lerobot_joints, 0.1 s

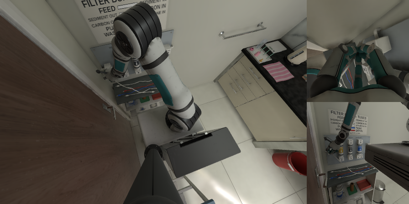R joints -31 35 117 -26 -18 125, 585 359 309, 52 47 -71, 47 -85 -22, 7, tips 0 -11 145, 11 -4 145, 6 8 145, -6 12 146, -12 -6 146. Torso joints 893. Base. Camera -5 171 1013, 34 -12 -93, -31 -95 0
{"j1.pos": -31.2, "j2.pos": 34.9, "j3.pos": 117.1, "j4.pos": -25.5, "j5.pos": -18.2, "j6.pos": 124.9, "grip.pos": 4, "thumb_x.pos": 0.0, "thumb_y.pos": -10.7, "thumb_z.pos": 144.9, "index_x.pos": 10.6, "index_y.pos": -3.5, "index_z.pos": 145.1, "middle_x.pos": 6.1, "middle_y.pos": 8.3, "middle_z.pos": 144.8, "ring_x.pos": -5.9, "ring_y.pos": 12.2, "ring_z.pos": 146.3, "little_x.pos": -12.2, "little_y.pos": -5.5, "little_z.pos": 146.2, "t1.pos": 893.2, "forward.pos": 0.0, "left.pos": 0.0, "turn_left.pos": 0.0}

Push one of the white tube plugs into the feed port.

{"j1.pos": -33.9, "j2.pos": 34.9, "j3.pos": 117.6, "j4.pos": -3.2, "j5.pos": -17.5, "j6.pos": 110.4, "grip.pos": 0, "thumb_x.pos": 0.0, "thumb_y.pos": -8.5, "thumb_z.pos": 143.9, "index_x.pos": 5.7, "index_y.pos": -1.6, "index_z.pos": 142.2, "middle_x.pos": 3.0, "middle_y.pos": 5.0, "middle_z.pos": 142.5, "ring_x.pos": -3.5, "ring_y.pos": 4.2, "ring_z.pos": 142.4, "little_x.pos": -5.0, "little_y.pos": -1.4, "little_z.pos": 142.1, "t1.pos": 893.2, "forward.pos": 0.1, "left.pos": 0.1, "turn_left.pos": 0.0}
